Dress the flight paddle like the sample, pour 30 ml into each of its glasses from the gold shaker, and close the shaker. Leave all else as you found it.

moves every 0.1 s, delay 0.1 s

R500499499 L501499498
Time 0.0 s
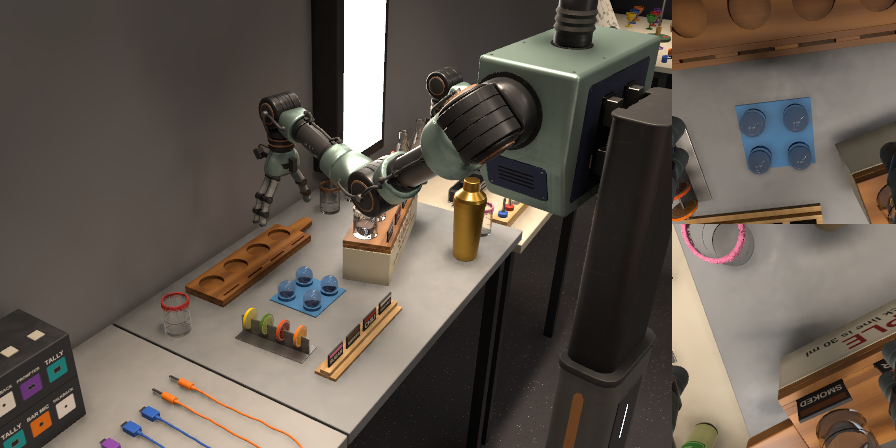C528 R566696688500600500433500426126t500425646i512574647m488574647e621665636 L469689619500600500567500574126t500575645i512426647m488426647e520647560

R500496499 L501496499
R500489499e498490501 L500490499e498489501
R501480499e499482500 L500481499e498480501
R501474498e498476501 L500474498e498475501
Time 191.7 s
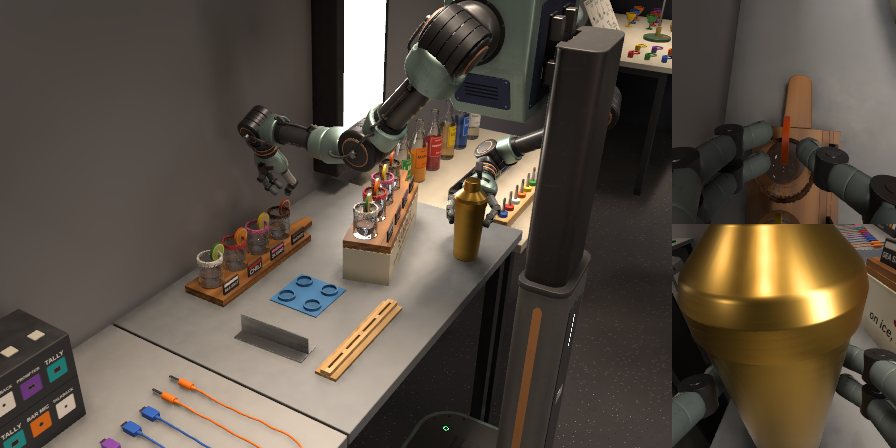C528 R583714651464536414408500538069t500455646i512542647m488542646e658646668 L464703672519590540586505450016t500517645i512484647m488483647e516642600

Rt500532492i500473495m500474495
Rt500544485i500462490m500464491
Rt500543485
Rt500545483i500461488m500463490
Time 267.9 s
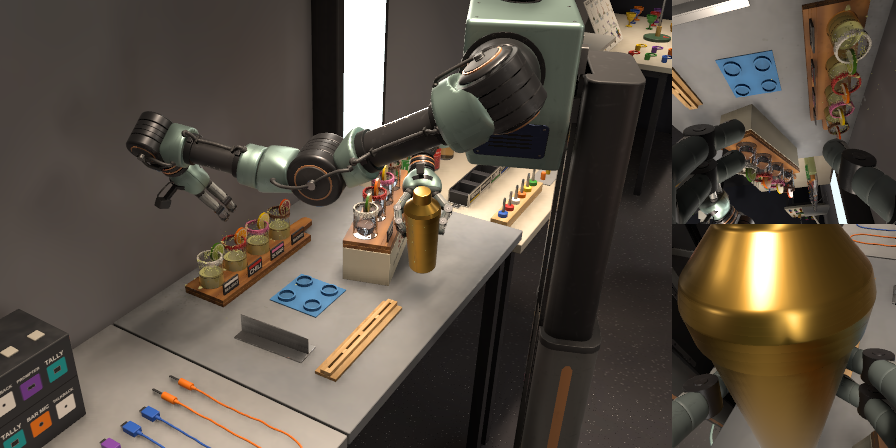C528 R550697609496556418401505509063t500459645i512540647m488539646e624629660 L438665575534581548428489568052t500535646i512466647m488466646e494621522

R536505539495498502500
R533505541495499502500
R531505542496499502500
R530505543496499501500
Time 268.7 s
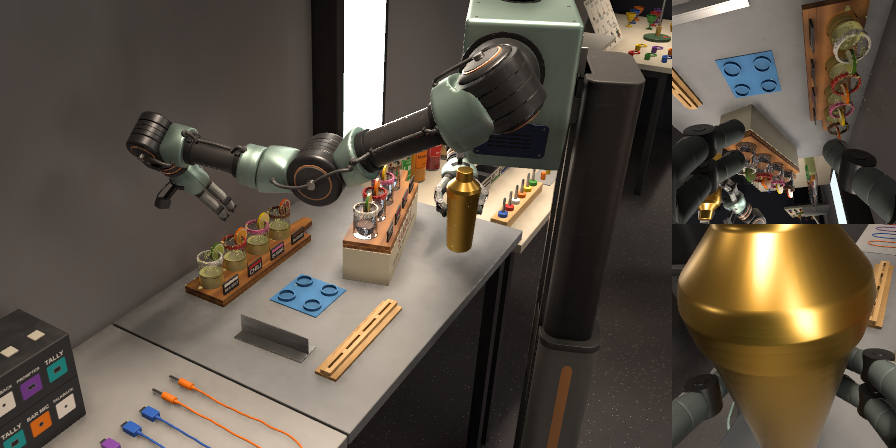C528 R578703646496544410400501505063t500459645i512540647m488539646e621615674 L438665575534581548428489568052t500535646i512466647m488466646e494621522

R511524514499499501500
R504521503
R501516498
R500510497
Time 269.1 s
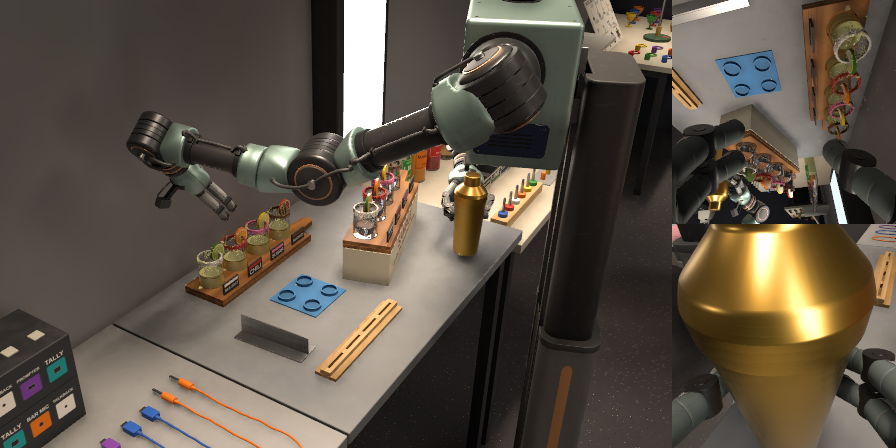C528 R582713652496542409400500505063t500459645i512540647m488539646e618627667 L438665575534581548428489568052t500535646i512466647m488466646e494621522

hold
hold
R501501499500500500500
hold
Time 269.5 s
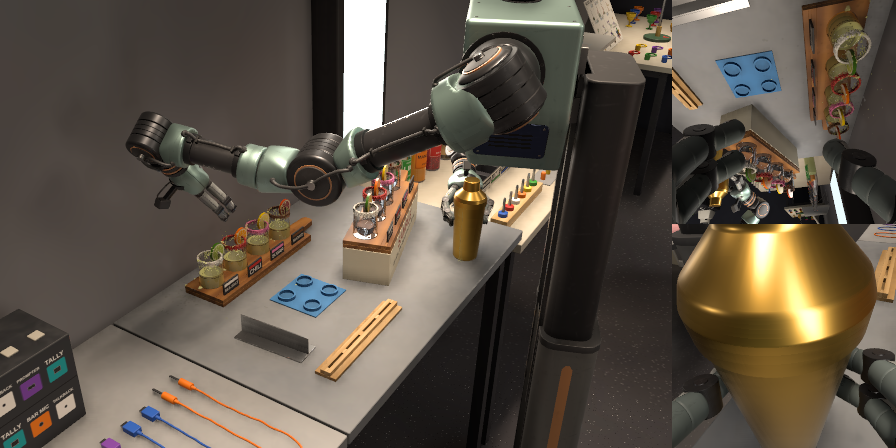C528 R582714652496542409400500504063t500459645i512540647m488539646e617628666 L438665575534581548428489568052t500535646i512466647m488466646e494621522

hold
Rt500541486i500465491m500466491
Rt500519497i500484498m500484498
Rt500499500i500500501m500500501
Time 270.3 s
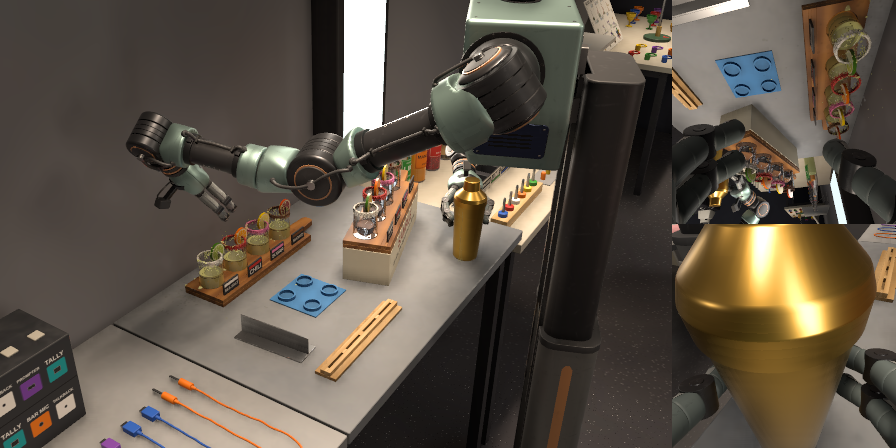C528 R582714652496542409400500504069t500456645i512543647m488542647e617629666 L438665575534581548428489568052t500535646i512466647m488466646e494621522

Rt500489500i500510500m500511500
hold
hold
hold
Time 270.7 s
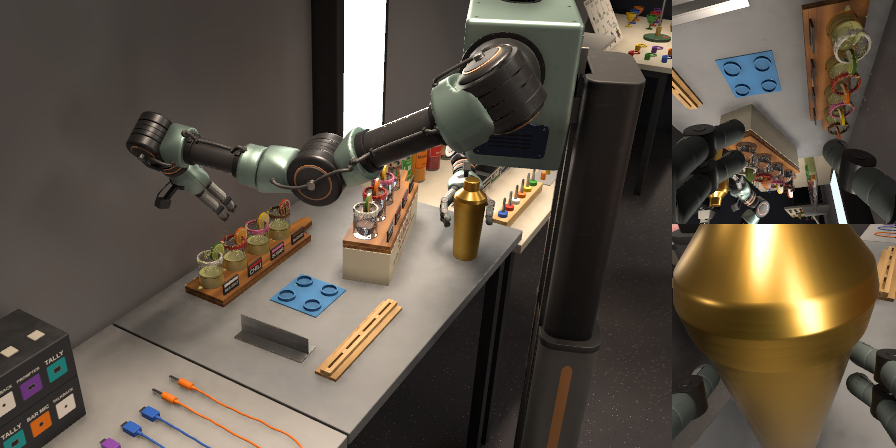C528 R582715652496542409400500504089t500446645i512552647m488552647e617629666 L438665575534581548428489568052t500535646i512466647m488466646e494621522

hold
hold
hold
hold
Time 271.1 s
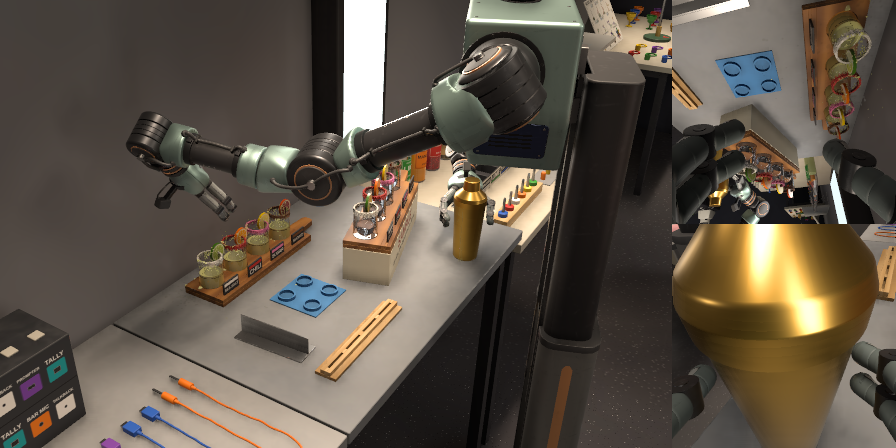C528 R582715652496542409400500504091t500445645i512553647m488553647e617629666 L438665575534581548428489568052t500535646i512466647m488466646e494621522

hold
hold
hold
hold
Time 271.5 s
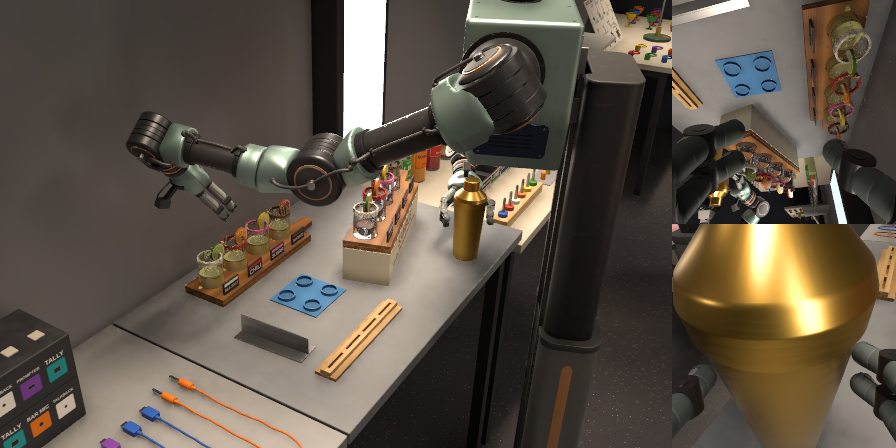C528 R582715652496542409400500504091t500445645i512553647m488553647e617629666 L438665575534581548428489568052t500535646i512466647m488466646e494621522

hold
hold
hold
hold
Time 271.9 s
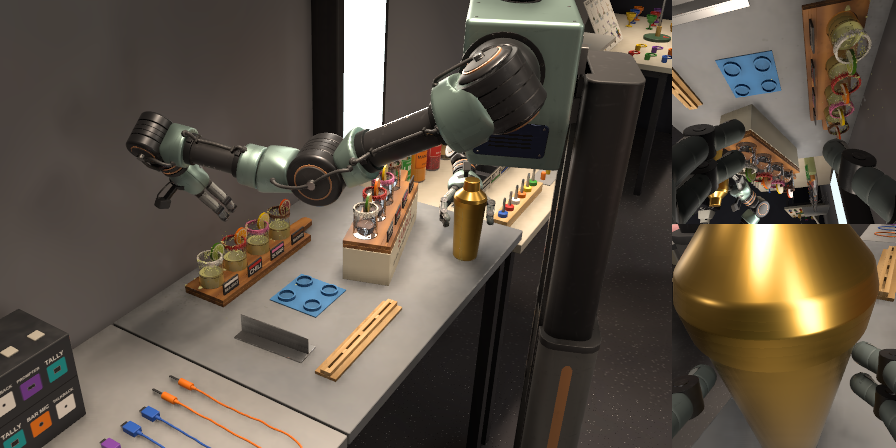C528 R582715652496542409400500504091t500445645i512553647m488553647e617629666 L438665575534581548428489568052t500535646i512466647m488466646e494621522

R501497503
R501494509
R501491516
R501488521
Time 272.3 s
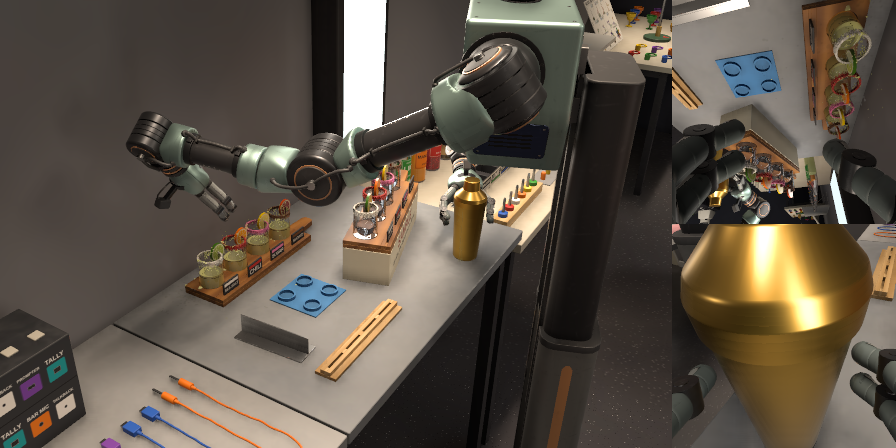C528 R582713655496542409400500504091t500445645i512553647m488553647e616628668 L438665575534581548428489568052t500535646i512466647m488466646e494621522

R501486525
R502485529
R502485529
R502485529
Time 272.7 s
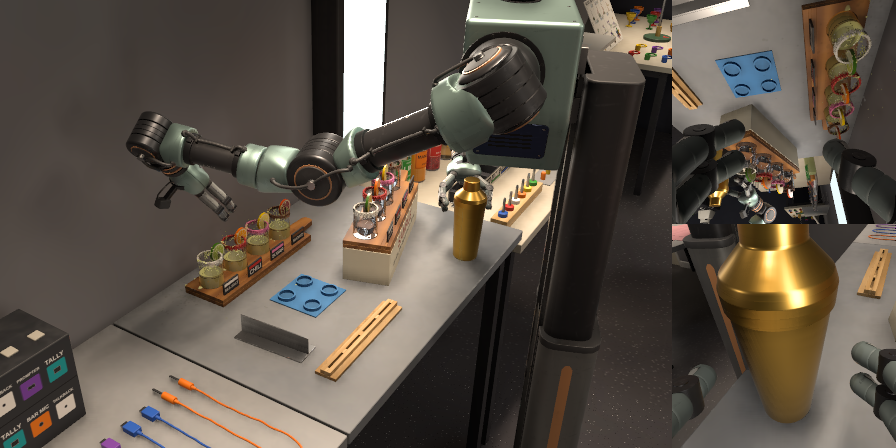C528 R582708666496542409400500504091t500445645i512553647m488553647e611626672 L438665575534581548428489568052t500535646i512466647m488466646e494621522

R502486525
R502489519
R502493511
hold
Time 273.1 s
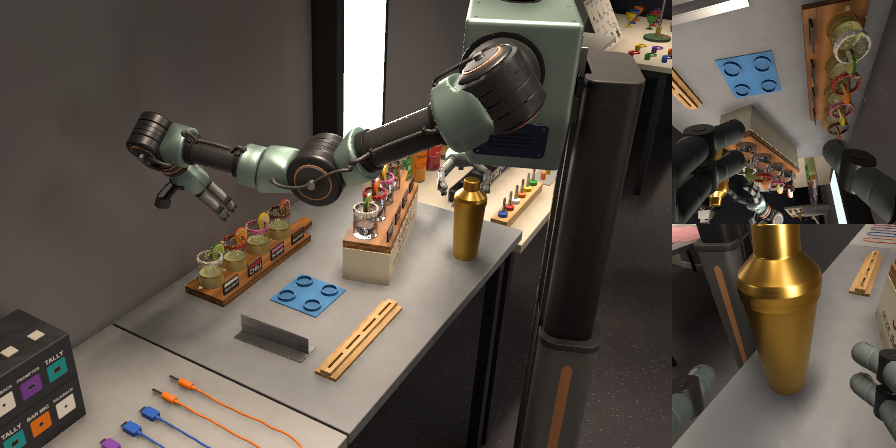C528 R583703677496542409400500505091t500445645i512553647m488553647e606625674 L438665575534581548428489568052t500535646i512466647m488466646e494621522

hold
hold
hold
hold
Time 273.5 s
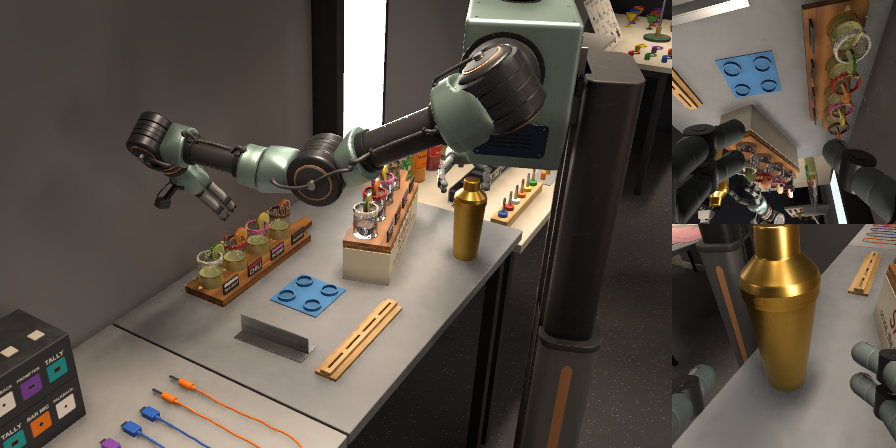C528 R583703677496542409400500504091t500445645i512553647m488553647e606625674 L438665575534581548428489568052t500535646i512466647m488466646e494621522

R500499498
hold
hold
hold
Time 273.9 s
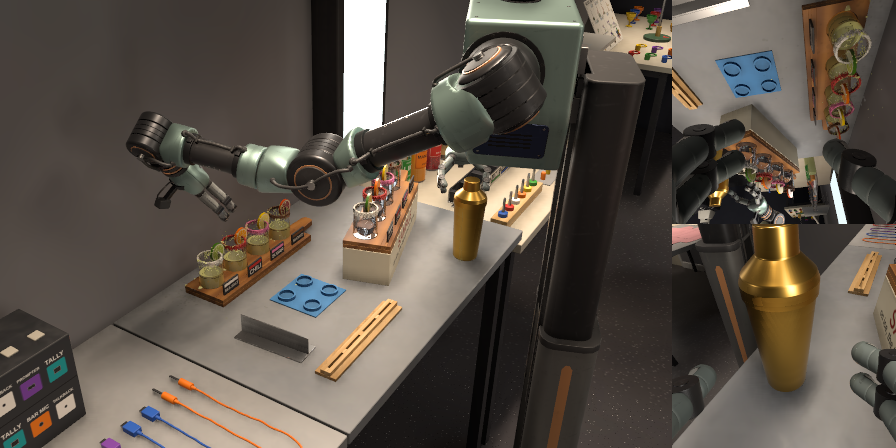C528 R583703677496542409400500504091t500445645i512553647m488553647e606625674 L438665575534581548428489568052t500535646i512466647m488466646e494621522

hold
hold
hold
hold
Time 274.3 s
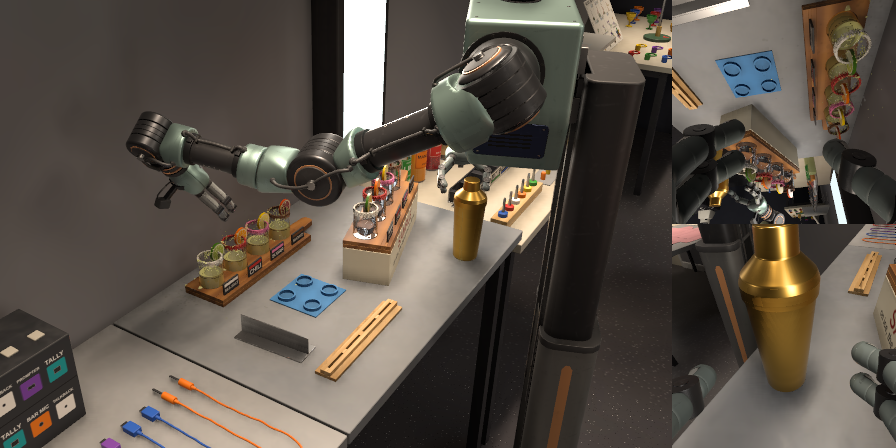C528 R583703677496542409400500504091t500445645i512553647m488553647e606625674 L438665575534581548428489568052t500535646i512466647m488466646e494621522

hold
hold
hold
hold
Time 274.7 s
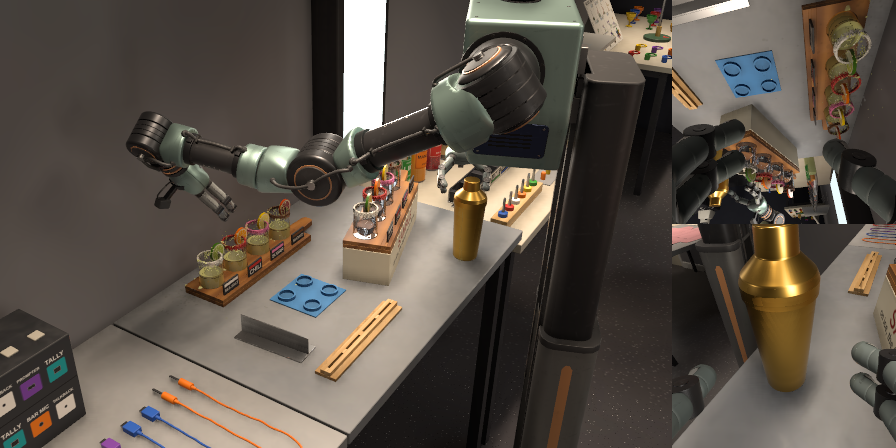C528 R583703677496542409400500504091t500445645i512553647m488553647e606625674 L438665575534581548428489568052t500535646i512466647m488466646e494621522

hold
hold
hold
hold
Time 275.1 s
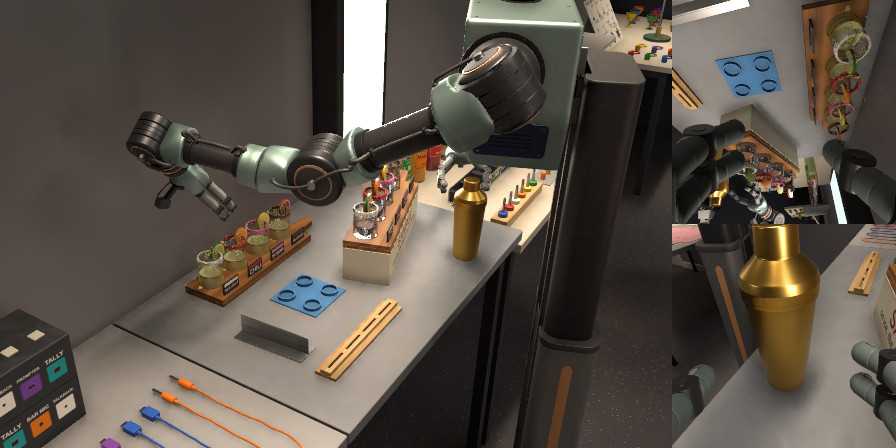C528 R583703677496542409400500504091t500445645i512553647m488553647e606625674 L438665575534581548428489568052t500535646i512466647m488466646e494621522

done
